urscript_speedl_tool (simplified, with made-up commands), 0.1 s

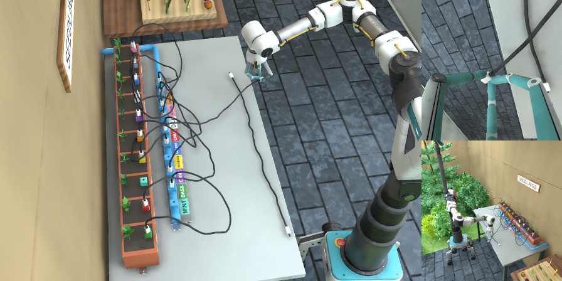R 206 1442 1484, 15 97 20, -79 0 61, 6, tips 0 -17 198, 0 5 195, -6 4 199. Base. Camera 2294, 0 78 62, 100 0 0

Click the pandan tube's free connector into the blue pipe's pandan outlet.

speedl(in_tool([0.000, 0.000, 0.000, 0.00, 0.00, 0.00]), a=5)
rq_move(219)
set_thumb([0.000, 0.000, 0.000])
set_index([0.000, 0.000, 0.000])
set_middle([0.000, 0.000, 0.000])
set_base([0.000, 0.000, 0.00])
